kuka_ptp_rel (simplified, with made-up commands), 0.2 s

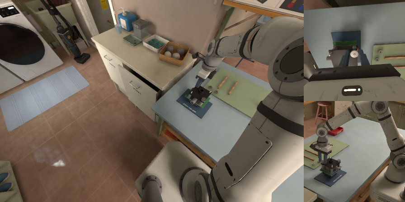R joints -35 22 103 0 55 -57, 480 292 131, 0 0 -100, 100 3 0, 31. Torso joints 489. Base. Camera -26 198 626, 38 37 -85, 69 -72 0

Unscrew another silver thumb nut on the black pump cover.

PTP_REL {A1 -0.04, A2 0.03, A3 0.01, A4 -0.03, A5 -0.09, A6 25.43}
